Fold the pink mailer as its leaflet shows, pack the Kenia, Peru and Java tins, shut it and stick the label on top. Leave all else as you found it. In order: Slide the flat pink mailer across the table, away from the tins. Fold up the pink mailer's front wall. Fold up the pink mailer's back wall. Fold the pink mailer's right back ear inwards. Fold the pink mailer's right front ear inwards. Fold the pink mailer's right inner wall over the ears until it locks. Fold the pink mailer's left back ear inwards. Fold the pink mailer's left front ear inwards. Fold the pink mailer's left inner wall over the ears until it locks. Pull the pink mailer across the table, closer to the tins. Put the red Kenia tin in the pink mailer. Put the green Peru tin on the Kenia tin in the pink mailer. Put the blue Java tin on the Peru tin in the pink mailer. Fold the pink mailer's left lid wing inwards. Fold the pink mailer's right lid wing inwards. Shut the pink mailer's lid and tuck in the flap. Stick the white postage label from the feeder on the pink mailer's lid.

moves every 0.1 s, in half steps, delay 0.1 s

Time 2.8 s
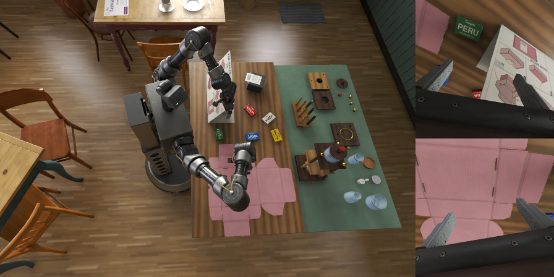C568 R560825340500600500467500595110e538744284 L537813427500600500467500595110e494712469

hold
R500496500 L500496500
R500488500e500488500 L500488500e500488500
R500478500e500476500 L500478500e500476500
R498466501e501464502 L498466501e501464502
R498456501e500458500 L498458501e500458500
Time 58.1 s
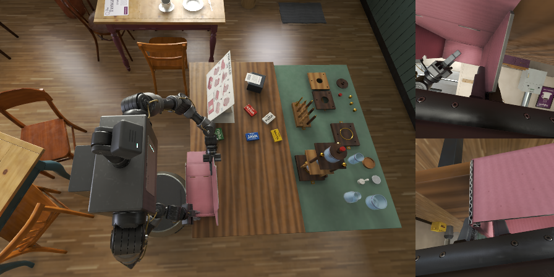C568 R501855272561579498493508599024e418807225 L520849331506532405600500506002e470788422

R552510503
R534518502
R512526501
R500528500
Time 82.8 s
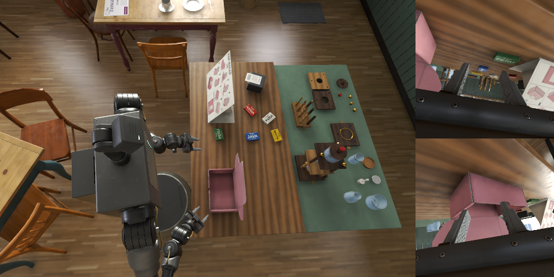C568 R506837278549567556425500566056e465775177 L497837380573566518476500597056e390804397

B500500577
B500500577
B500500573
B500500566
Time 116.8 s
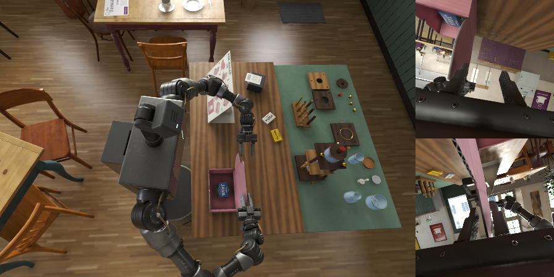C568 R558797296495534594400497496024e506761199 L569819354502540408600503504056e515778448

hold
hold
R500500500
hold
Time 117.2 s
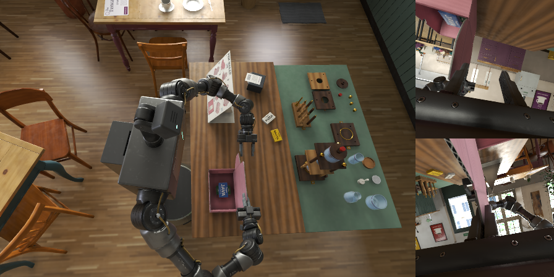C568 R558797295496534594400497497003e506761198 L569819353502540409600503504056e515778448

L496500498500500500503
L471498493
L446498486500500500504
R500500500 L441498475
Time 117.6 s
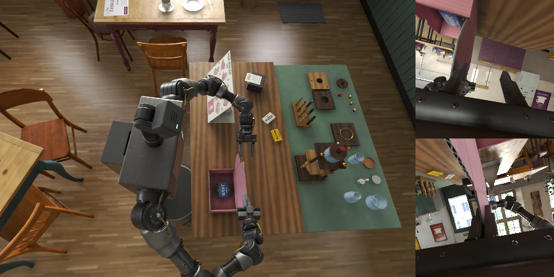C568 R558797295496534594400497497003e506761198 L567819353502540409600503504059e513778449

L453498463500500500505
L468498453
L476498448
R502500502500502500500 L480500446
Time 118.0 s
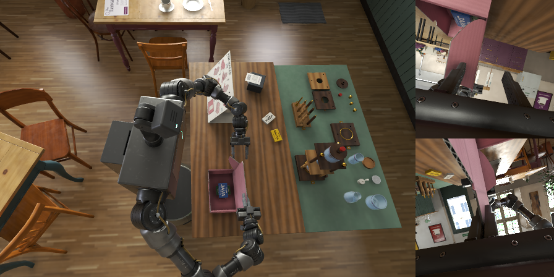C568 R558797295495534594400497495003e507761199 L558818347502541409600503504066e508781449

L482500446
L488500445
L498498446500500500484
L508498447
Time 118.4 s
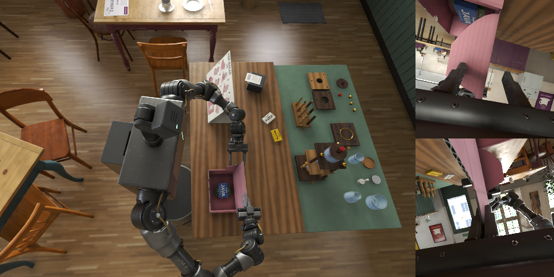C568 R558797295495534594400497496003e507761199 L554818337502541409600503503066e508786443

L510500450500500500460
L510502469500500500460
L511500489500498500460
L506500499500498500466
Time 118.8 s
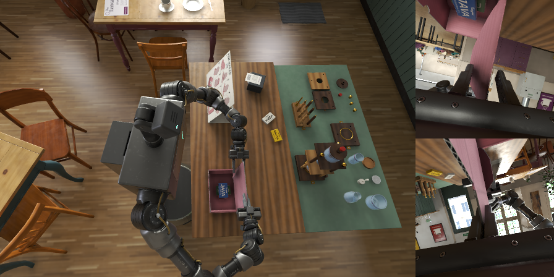C568 R558797295495534594400497496003e506761199 L555818327501541409600503503034e512788436

R496500502500500496500
R490502501499498478500
R486502500501500456500
R480504498501500441500
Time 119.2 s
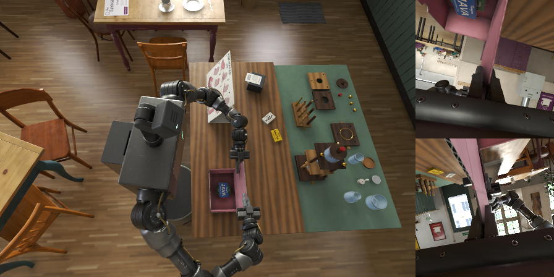C568 R558797295498534594400503496003e505761198 L556818327501541409600503503008e513788436

R480506498503500437500
R482508500503498435500
R484510500502498433500 L504500502
R484512500503500435500
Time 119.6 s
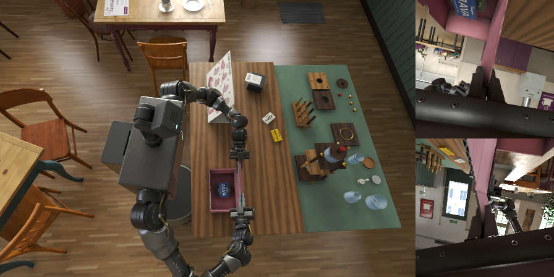C568 R554798295512531594410543497003e495764193 L556818327501541409600502502008e513788436

R486514500503500439500
R488514499502500443500
R490514499502500449500e473512497
R494510499500500468500
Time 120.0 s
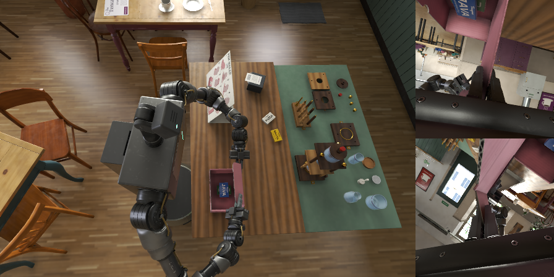C568 R552800295523522595436577498003e486768191 L556818327501541409600502502008e513788436

R498504496501500490523
R498494486500498516500
R501486470498498538500
R502474443498500551500
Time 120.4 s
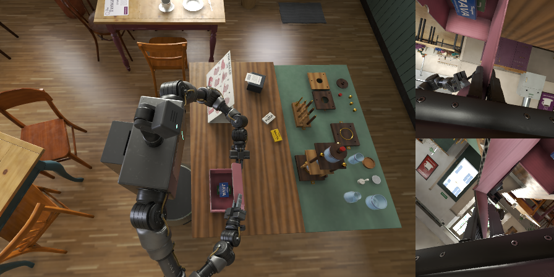C568 R551800294525519595443582498021e485768190 L556818327501541409600502502008e513788436

R501466421496500557500
R505462417497500561500
R514466428499500561530
R537492453499500559500
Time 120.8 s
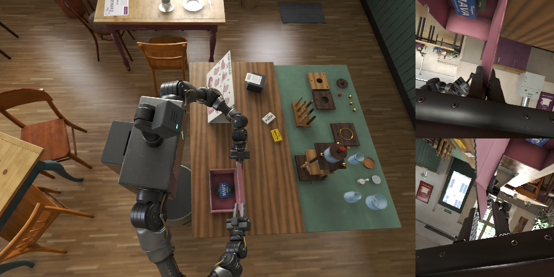C568 R551794281516529594417555497026e486757184 L556818327502541409600503503008e513788436

R561516471497500559500
R578534479494498557500
R582542478494500555500
R574558477492500539500
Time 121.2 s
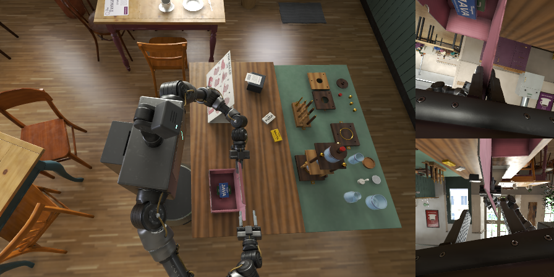C568 R561796273502534594401517496056e499754189 L556818327502541409600503504008e512788436

R560576477491500523500
R536594484491500507500
R515600492492500501500
R502572498
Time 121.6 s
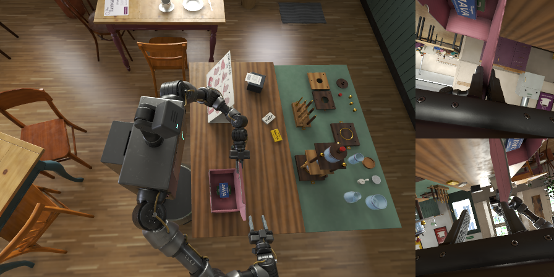C568 R574809268495538592400496496056e518752203 L556818327502541409600503503008e512788436

hold
R500504500498500498500
R498502500
hold
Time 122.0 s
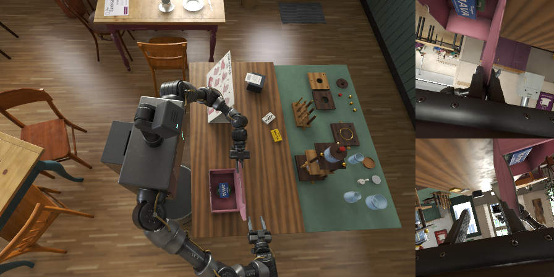C568 R574819268495540591400497496056e521754208 L556818327502541409600503503008e512788436

hold
hold
R502500500
hold
R500500502
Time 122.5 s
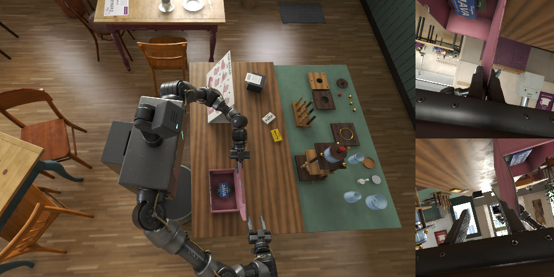C568 R574819268495541591400497496056e521754208 L556818327502541409600503504008e512788436

hold
hold
hold
R495500494500498500500
R485498492500494502503
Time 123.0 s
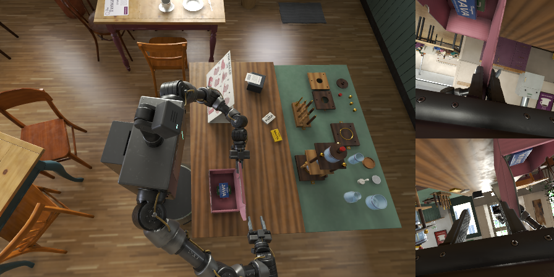C568 R574819268495541591400497496056e521754208 L556818327502541409600503504008e512788436

R468498498
R453498509500498500506
R448500520
R453498532500500500505
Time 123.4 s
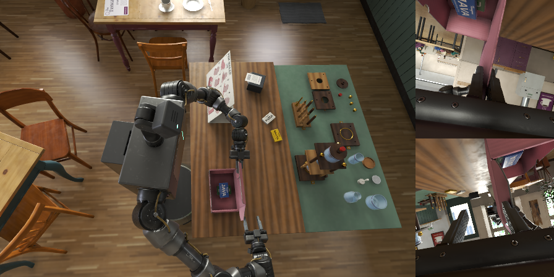C568 R567819268493541591400496494061e517755204 L556818327501541409600503503008e512788436

R465496542
R471496550
R476498551
R476500553
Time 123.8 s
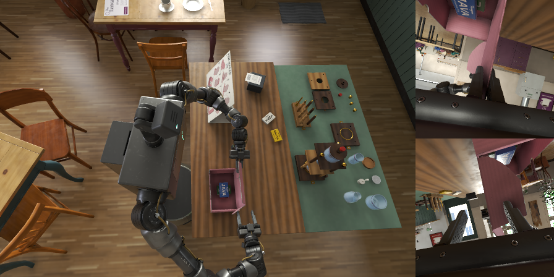C568 R560818276492541591400496493066e509759200 L556818328501541409600503503008e513788436

R484500552
R492498553502500500484
R500500554
R506500550500502500460
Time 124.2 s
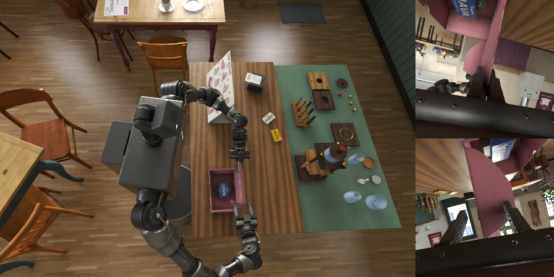C568 R557818286492541591400496493059e507764201 L556818328502541409600503504008e512788436

R508500533500502500460
R508500513500500500463
hold
hold
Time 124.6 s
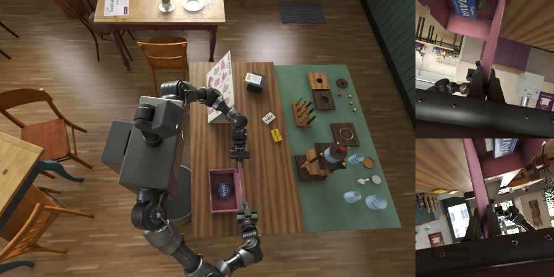C568 R559818292492541591400496493009e509766205 L556818327502541409600503503008e512788436

hold
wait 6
R500500500500502500528
R498500496
R494498487498502500540
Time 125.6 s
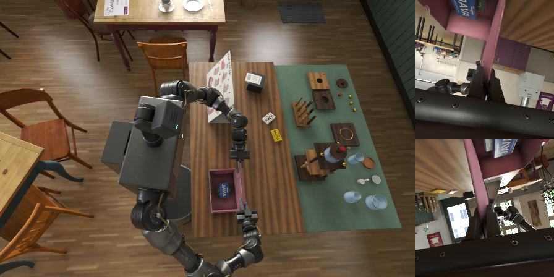C568 R559818292492541591400496493008e510766205 L556818327502541409600503503008e512788436

R498486464492502499532e491474471
R503472439486500500500
R509464424482500498500
R512462428480500498500
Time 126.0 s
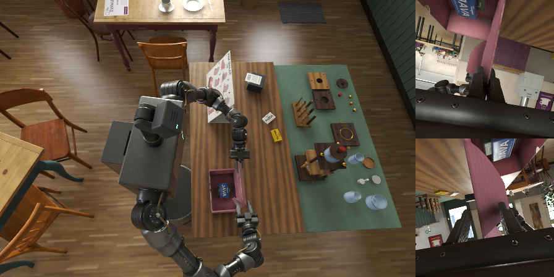C568 R558815285493545589400496493050e508761200 L556818327502541409600503504008e512788436

R528452448476500499500
R547440474472498499500
R559434491468498500500
R558434499470498497500
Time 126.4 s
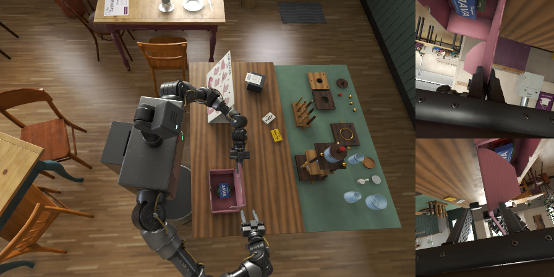C568 R564806274493559580400496494050e512750196 L556818327502541409600503504008e512788436

R532446533480498498500
R506456568
R490464592498500500500
R492466587
